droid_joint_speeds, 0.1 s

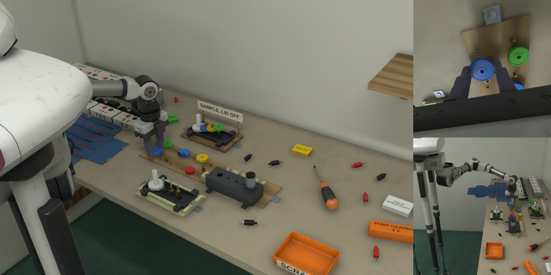R joints -59 96 105 94 83 74 65, 762 125 36, -1 -1 -100, 99 -14 -1, 40. Torso joints 643. Camera -229 -677 892, 72 44 -55, 49 -87 -6

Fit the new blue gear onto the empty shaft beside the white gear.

[-0.20, 0.23, -0.15, 0.63, -0.08, 0.04, -0.40, 0.69, 0.000]
